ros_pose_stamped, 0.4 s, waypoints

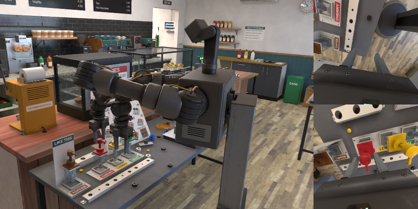R 648 -31 218, 0 0 -100, -26 -97 0, 46. L 418 121 274, 0 0 -100, -98 21 0, 53. Base. Camera -165 1132 856, 36 -89 -29, -92 -38 3
right_pose: {position: {x: 0.6485, y: -0.0307, z: 0.2177}, orientation: {x: -0.992, y: 0.129, z: 0.001, w: 0.000}}
right_gripper: {position: 0.0465}
left_pose: {position: {x: 0.4184, y: 0.1207, z: 0.2742}, orientation: {x: -0.628, y: 0.778, z: 0.000, w: 0.002}}
left_gripper: {position: 0.0532}
base: {forward: 0.0000, left: 0.0000, turn_left: 0.000}

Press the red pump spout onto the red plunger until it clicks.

right_pose: {position: {x: 0.6475, y: -0.0312, z: 0.2804}, orientation: {x: -0.992, y: 0.129, z: 0.001, w: 0.001}}
left_pose: {position: {x: 0.4181, y: 0.1206, z: 0.2743}, orientation: {x: -0.628, y: 0.778, z: -0.001, w: 0.002}}
